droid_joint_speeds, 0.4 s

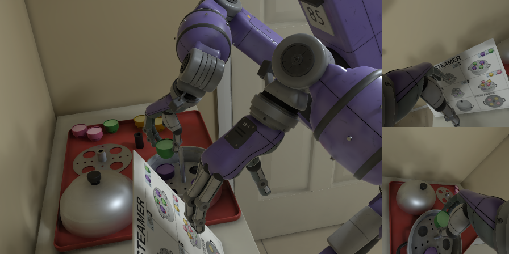R joints -3 142 60 114 95 -102 123, 499 -208 168, -1 -1 -100, 48 -88 0, 39, tips 15 19 124, 24 73 125, 6 73 125, -10 42 56. L joints 155 43 -73 105 85 -102 60, 520 143 275, 0 0 -100, -100 0 0, 96, tips 15 12 123, 21 -106 124, 4 -106 125, -13 -107 122. Torso joints 237. Base. Camera 738 577 693, -31 -80 -51, -91 40 -7

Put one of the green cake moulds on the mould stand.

[-0.20, 0.15, -0.11, 0.03, -0.05, 0.15, 0.37, 0.75, 0.000, 0.000, 0.000, 0.000, 0.000, 0.000, 0.000, 0.000, 0.000, 0.000, 0.000, 0.000, 0.00, 0.00, 0.00, 0.00, 0.00, 0.00, 0.00, 0.00, 0.000, 0.000, 0.000, 0.000, 0.000, 0.000, 0.000, 0.000, 0.000, 0.000, 0.000, 0.000, 0.000, 0.000, 0.000, 0.000]
